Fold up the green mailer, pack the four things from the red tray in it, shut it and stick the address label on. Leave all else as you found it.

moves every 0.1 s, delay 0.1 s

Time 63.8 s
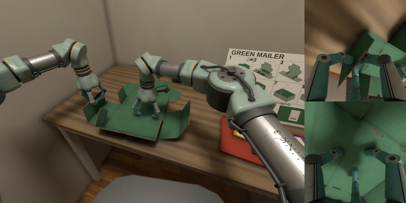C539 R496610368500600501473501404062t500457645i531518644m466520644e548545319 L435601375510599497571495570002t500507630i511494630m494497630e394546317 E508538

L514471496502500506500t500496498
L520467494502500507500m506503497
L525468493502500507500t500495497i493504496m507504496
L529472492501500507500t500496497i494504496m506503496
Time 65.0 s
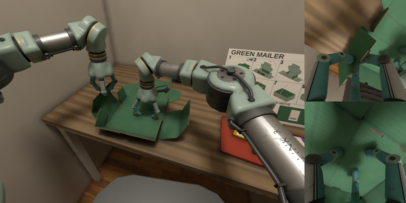C539 R496610368500600501473501404062t500457645i531518644m466520644e547545319 L449584371496600501571502570004t500509632i512494631m493497631e404533320 E508538

L478509506498500493500t500510502i505497502m490493502
L483509505498500494500t500506501m493496501
L487505504499500495500t500505500i506496501m494497500
L489499503499500496500i505497500m497498500
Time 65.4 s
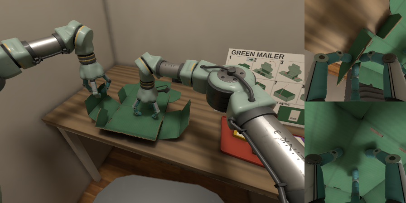C539 R496610368499600501473501404062t500458645i531518644m466520644e547545319 L442588373504600499571498570021t500519633i516491633m484491633e399537318 E508538

L493490502499500497500t500505500i505497500m496498500
L495482502i502499500
L496475501499500498500t500503500m498498500
L496470501500500498500
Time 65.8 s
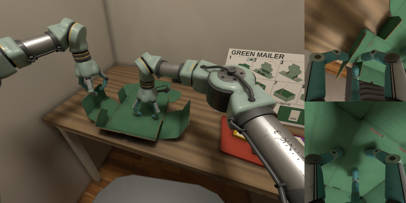C539 R496610368500600501473501404062t500458645i531518644m466520644e547545319 L439584374508600498571496570032t500524633i521488633m480489633e397537317 E508538

L496473501500500498500
L498482501
hold
hold
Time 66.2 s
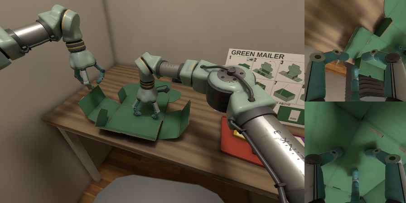C539 R496610368500600501473501404062t500457645i531518644m466520644e547545319 L438577374510599498571494570033t500524633i521488633m479488633e398532316 E508538

hold
R501508496 L517505512499500499500t500503500i503498500m497499500
R502502496 L534511523499500498500t500505500i504498500m496498500
R502496496 L548519533499500497500t500504500
R502491495499501500500t500496501 L552525534499500496500
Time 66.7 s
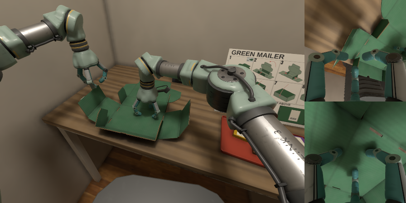C539 R497610368500600501473501404065t500456646i533518644m465520645e548545319 L442578378511599497571494570037t500527633i523487633m477487633e403532319 E508538

R499491486500505500500 L550531532500500496500
R494492476500509500500t500498500i505503500m497502500 L544533527500500496500
R491495469500513500500i502502500m498501500 L530525517
R491499469500514500500i501501500 L516513508
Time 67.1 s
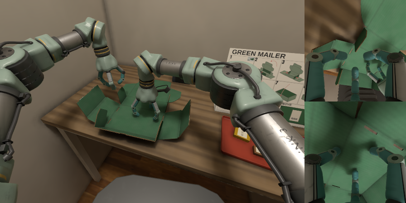C539 R496608363500600500469500405079t500452647i541523647m459524646e550542317 L458588388515599495571492570041t500529633i525486633m476486633e418538327 E508538

R493505478500510500500
R497511487
R500517495
R501518498
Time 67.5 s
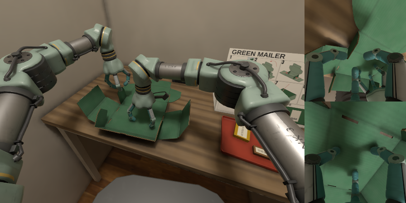C539 R493610356500600500457500410081t500451646i542524647m458524646e552542318 L462591391516599496571491570041t500529633i525486633m476486633e422541329 E508538

R501518499m500500501
R501518499500500500500
Ri500501502m500501502
hold
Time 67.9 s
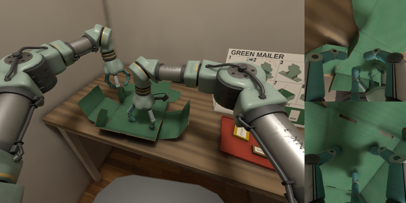C539 R493610357500600500457500410081t500451646i542524645m458524645e552543319 L462591391516599496571491570041t500529633i525486633m476486633e422541331 E508538

hold
Ri499502503
Rt500500501 L500505500
Rm499501502 L500516500
Ri499502503 L500526500
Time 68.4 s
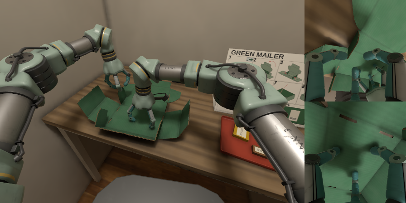C539 R493610357499600500457499410081t500451646i543524645m458524646e552543319 L462592391516599496571491570041t500529633i525486633m476486633e423541331 E508538

Ri499502503m499501502 L500532500
Rt500500501 L499528500t500493500i495503500m505503500
Rm499501502 L497517500
L497507500i495503500
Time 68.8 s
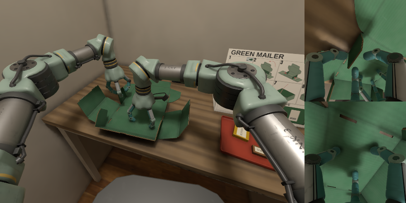C539 R493610357499600500457499410081t500451647i542524646m458524646e552543319 L462601391516599496571491570039t500527633i524486633m476486633e421547331 E508538

Ri499503503 Lt500499499i496502498m503502498
Lt500495496i491505494m509505494
Lt500501499i497502498m503502498
Lt500497498i493504496m506504497
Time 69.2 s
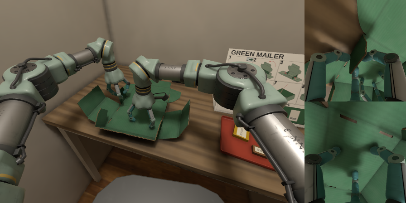C539 R493610357499600499457499410081t500452647i542524647m458524647e551543319 L461603391516599496571491570025t500521631i517490631m483490631e420548331 E508538

Rm498501501 Lt500498502i499501503m501501503
Lt500497502i499501503
Lt500497502i499500503m501501503
Lt500496501i497502501m503502501
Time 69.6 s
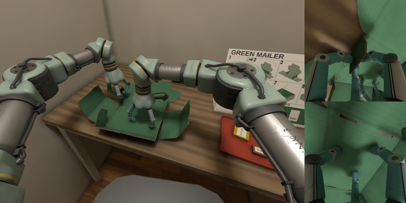C539 R493610357500600499457499410081t500452647i542524647m458524647e551543319 L461603391516599496571491570017t500518632i513493632m486492631e420548331 E508538

Rt500499499 Lt500495500i496502500m504502500
Ri500504502 Lt500495500i496502500m504502500
Lt500495500i495502500m504502500
Lt500496500i499500500m504502500
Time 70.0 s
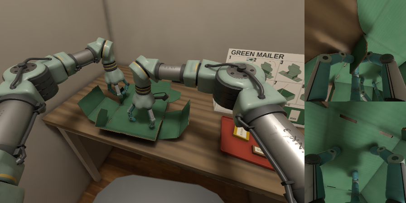C539 R493610357500600499457499410081t500451646i542524647m458524647e551543319 L461603391516599496571491570009t500513632i510494633m490494633e420548331 E508538

Lt500501500m505502500
Li501500499m505503499
Rt500500501m498502502 Lt500496498i494504496m505502496
Lt500489493i486508489m512506489
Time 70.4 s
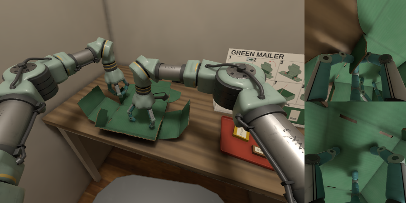C539 R493610357499600498457498410081t500451646i542524647m458524646e551543319 L461603391516599496571491570006t500512633i510494633m493496634e420548331 E508538

Ri500505502 Lt500484488i479512481m518510481
Rm497502501 Lt500485488i478512479m520510479
Lt500485489i477513479
L501498496502500500500m519509480
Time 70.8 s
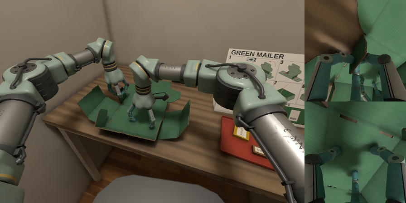C539 R493610357499600499457499410081t500452647i542524647m458524647e551543319 L461603391516599496571491570001t500508631i510494632m494498632e420548331 E508538

L500496487505499501500
L499496478509499502500t500486489
L497497472511499503500e460505484
Rm497501501 L496501470512499503500
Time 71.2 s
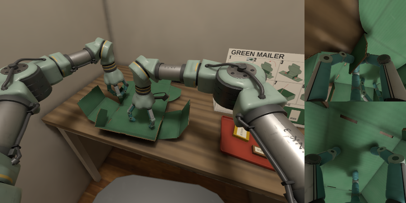C539 R493610357500600499457499410081t500452647i542525647m458525646e551543319 L461602389515599501570488570000t500508631i510495633m495499631e414547329 E508538

Rt500498500 L495505470512499503500
Ri498503501m496498501 L497507475510499502500
hold
Rt500497501i497502502m497497502 L500507491
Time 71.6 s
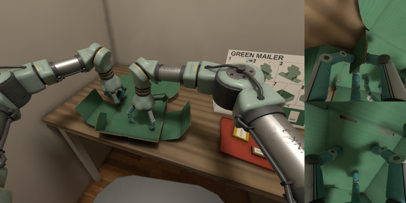C539 R493611356500600499457499410083t500453646i545526647m457527646e551544319 L459603381511598516570480569000t500508631i511496633m495499631e402551323 E508538

Rt500497501i496502502
Rt500496501m497496502
Ri495501502
hold
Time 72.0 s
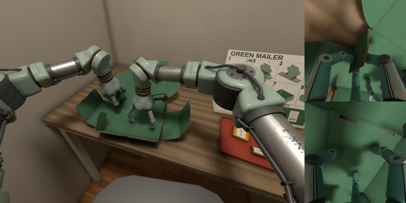C539 R493611357499600499458499409083t500452647i544526646m457526647e552544319 L458604380511598519569479569000t500508631i510495633m495499631e400551322 E508538

Rm498496501
Rt500496500i494501501m498496501
Rm498495501 Lm519509481
Rt500496500
Ri493500502
Rt500496501
Ri492500502m499495501 L500507494498499500500
L499510488497496500500
Rt500496501i491500502 L497515482499495500500
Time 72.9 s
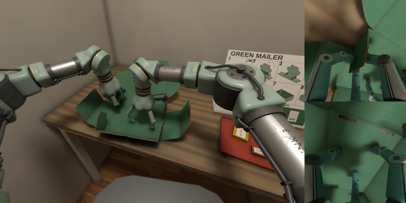C539 R492611356499600499458499409083t500452646i544525646m457525647e552544319 L458604380511598519569479569000t500508631i510496633m495499631e400551322 E508538

Rm499494501 L497520479503496500500
L497524481507498500500
L497526484509499499500
R503510500501499500500i490500501 L498523489507500499500
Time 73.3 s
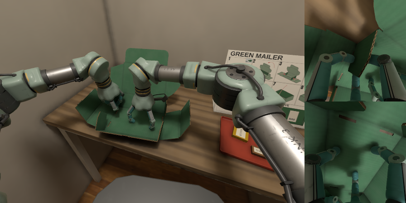C539 R492611357500600499458499409083t500451647i544525647m457525647e551544320 L457607374510597523566476572000t500508631i511496633m495499631e395554320 E508538

R503496497501496500500 L499515494504500499500
R500481490502492500500m501497501
R496464482504490500500t500501500i496501501m502498501
R491456474506487499500t500503499i504500500m502503500
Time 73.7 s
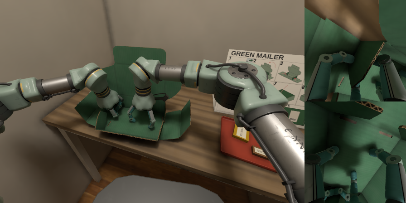C539 R493610355500600499461499408080t500448647i535525647m455520647e553542318 L457612371511595529565471570000t500508631i510495633m495499631e392557315 E508538

R488461469508483498500t500503499i507500499m502504499
R487472466509480497500m501504499
R487478466509478496500t500501500i504500499
R488481465509478495500
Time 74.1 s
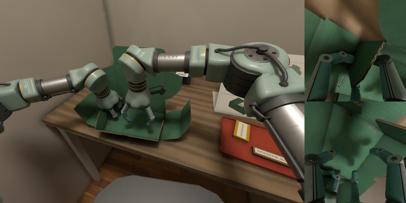C539 R489597346501600508479508403080t500451646i540525647m458523647e554531315 L457612371511595529565471570000t500508631i510495633m495499631e391557315 E508538

R488483465509478495500
R487488465509478494500
R486495466509479494500
R486505467508479493500e480495496
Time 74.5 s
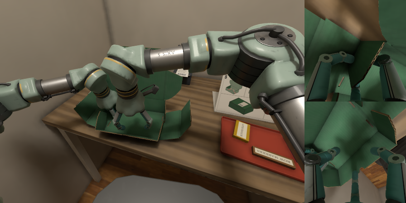C539 R485592335504598519505519402081t500451647i542525647m458524647e552523312 L457612371511595529565471570000t500508631i510495633m495499631e391557315 E508538

R486516471508481493500
R489518478506485494500
R494513487
R499505495501496499500
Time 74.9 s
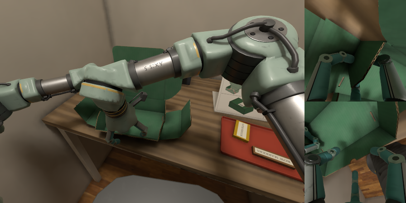C539 R480595325506595529528527408081t500451647i542525647m458524647e545522311 L457612371511595529565471570000t500508631i510495633m495499631e392557315 E508538

hold
R501500500
hold
Ri501498501
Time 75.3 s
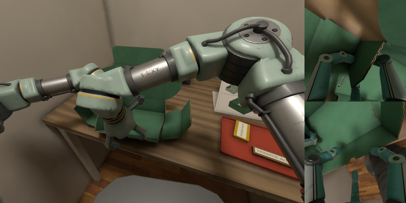C539 R480596324506595530532527409082t500451647i542526646m458524647e544522311 L457612371511595529565471570000t500508631i510495633m495499631e392557315 E508538

hold
hold
hold
Ri501497500
hold
hold
hold
hold
hold
hold
Ri501497501
hold
hold
Ri501497500
hold
hold
Ri501497500
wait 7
Ri500497501
hold
hold
hold
hold
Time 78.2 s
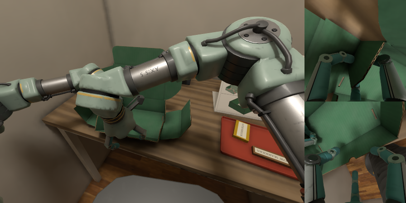C539 R480596324507595530532527409082t500451647i542524647m458524647e543522311 L457612371511595529565471570000t500508631i510495633m495499631e392557316 E508538

Ri500497500
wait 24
Ri500498500
hold
hold
R501503503t500505500i496497500m505498500 Li477512479
R502505507 Lt500487490i478511481m517508483
R503508510t500505499i496497500m505498499 Li479511482m517508484
R503509511t500505496i496497498m504498496 Lt500488491m516508484
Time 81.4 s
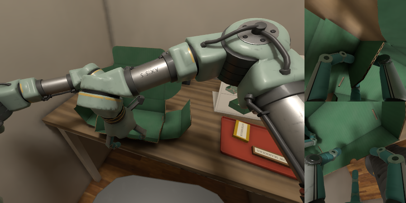C539 R480598326507595530532527409074t500455647i540523646m461522647e544522311 L457612371511595529565471570000t500508631i510495633m495499631e392557316 E508538

R503507509t500505495i496498496m504497495 Li480510483m516507485
R503507508t500502500i497498500m502499500
R503507509t500508499i489493497m510494498 Lt500489492
R503506509t500503498i497498499m503498499 Li480510484m515507486
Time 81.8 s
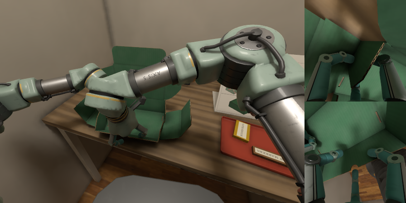C539 R481601329506595530532527409064t500460644i535520645m466520644e545525312 L457612371511595529565471570000t500508631i510495633m495499631e392557315 E508538

R503500511t500509495i490494496m510494495
R503493512t500512494i485492494m515492493 Li481510484
R504488514t500498500i502501500m498502500
R504486514t500491502i510506500m489506501
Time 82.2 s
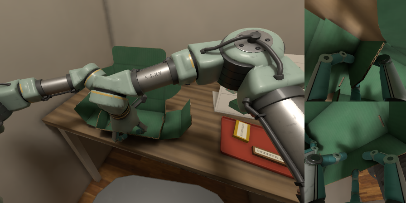C539 R481601333506595530532527409036t500472638i521512640m479513638e545526313 L457612371511595529565471570000t500508631i510495633m495499631e392557315 E508538

R505486515m484509502
R504488516m488506501
R504490517m492503500
R504492517m496501500 L500502498501500500500
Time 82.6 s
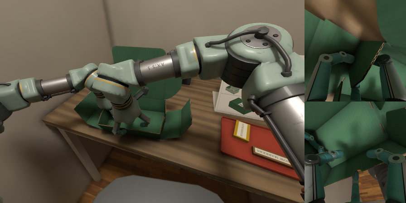C539 R483597338506595530532527409065t500462641i534519641m462523641e547524312 L457612371511595529565471570000t500508631i510495633m495499631e392557315 E508538

R504495512m499499500 L500502498506500499500
Rm502497500 L500503498513500497500
Rm503496500 L500504498518499496500
Rm504495500 L500504498520499495500
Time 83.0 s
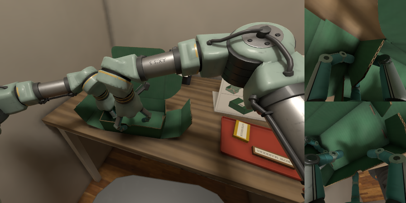C539 R483596342506595530532527409067t500461641i534520641m461524641e548524312 L457613371513592537565464567000t500508631i510495633m495499631e390558314 E508538

Rm504495499 L501505498520499495500
Rm505496499 L501505498519500496500
Rm504496499 L501505498514500497500
R501497499m505496499
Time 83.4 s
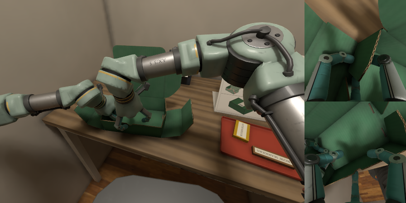C539 R483596342506595530532527409064t500461641i534520641m463521641e548524313 L457612372517581556562447558000t500507631i510495633m495499631e384563309 E508538

R499486495
R501473490m506495499
R517466489500499500500
R537468492500498500500
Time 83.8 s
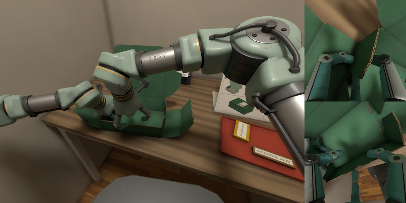C539 R483591341506595531532527409061t500461641i534520641m467519641e548522312 L457611372517580557562446557000t500508631i510495633m495499631e384563308 E508538

R555475496500496500500m499501500
R562482498500494500500m498502501
R565486498500492499500
R565488498500491499500m499502500
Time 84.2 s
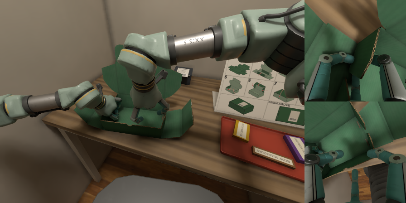C539 R500583339504595531537528411061t500461641i534520641m467518641e563515308 L457611372517580557562446557000t500508631i510495633m495499631e383563308 E508538

R565490499500489499500m499501500
R565491500500487499500
R566492500500485499500
R566493500501484498500
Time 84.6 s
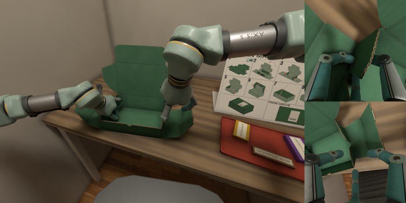C539 R522580339501595532548527417062t500461641i534520641m466519641e586514302 L457611372517580557562446557000t500508631i510495633m495499631e383563308 E508538

R566494501501482498500
R566496502502480498500
R564498503502479498500
R561501503502479498500
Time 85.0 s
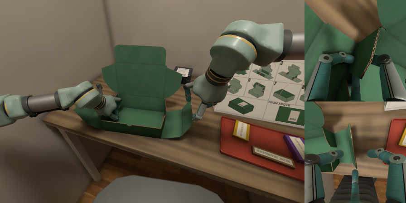C539 R544578340495594533565528430062t500461641i534520641m466519641e607516291 L457611372517580557562446557000t500508631i510495633m495499631e383563308 E508538

R556507505503478498500
R549513507503478498500
R532524509504478498500
R512532511504478498500
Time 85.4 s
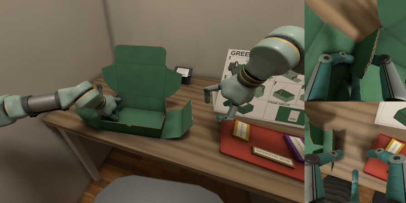C539 R562581342489593534581528449062t500461641i534520641m466519641e623524280 L457611372517580557562446557000t500508631i510495633m495499631e383563308 E508538

R492537510505478497500
R480536509505479497500
R471535507505481498500
R469534506504485499500
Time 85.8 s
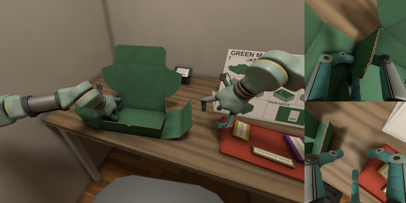C539 R560593346483592535592528473062t500461641i534520641m466519641e626532280 L457611372517580557562446557000t500508631i510495633m495499631e383563308 E508538

R476524503503490499500
R487512501
hold
R499500499
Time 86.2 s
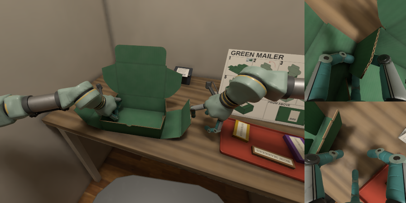C539 R553601347480591536595527484062t500461641i534520641m466519641e623536286 L457611372517580557562446557000t500508631i510495633m495499631e383563308 E508538

hold
Rt500499500
hold
hold
R499498499
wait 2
R509479495499504500500
R518460491498508501500e507477481
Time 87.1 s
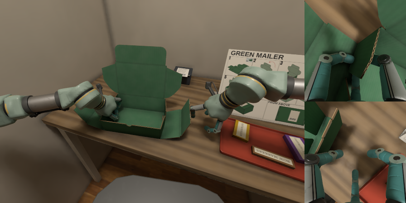C539 R553601347480591536595527484062t500461641i534520641m466519641e622536286 L457611372517580557562446557000t500508631i510495633m495499631e383563308 E508538

R515443486497513501500
R502441483496516502500
R476449485495518502500
R455462488495519502500
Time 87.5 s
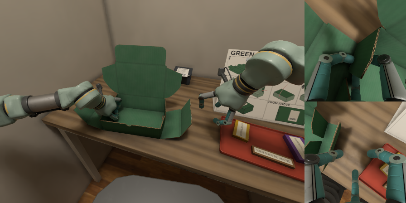C539 R557583343483592535591528470062t500461641i534520641m466519641e624527281 L457611372517580557562446557000t500508631i510495633m495499631e383563308 E508538

R439476492496519501500
R433487494496520501500
R431494495497520501500
R430499496497520502500
